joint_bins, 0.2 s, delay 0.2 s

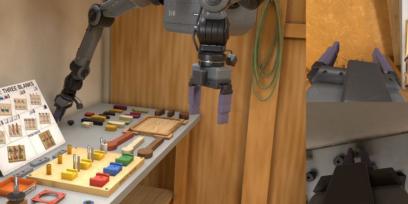R joints 32 72 -119 52 8 -1 154, 203 -795 894, 26 -36 -90, -82 -57 0, 22. L joints -35 111 16 133 -63 -1 142, 317 378 1194, 0 0 -100, 0 -100 0, 94. Torso joints 756. Base. Camera 1069 1159 1456, -58 -78 -22, -81 59 4

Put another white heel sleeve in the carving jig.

134 136 128 139 125 125 121 0 128 128 128 128 128 128 128 255 128 128 128 128
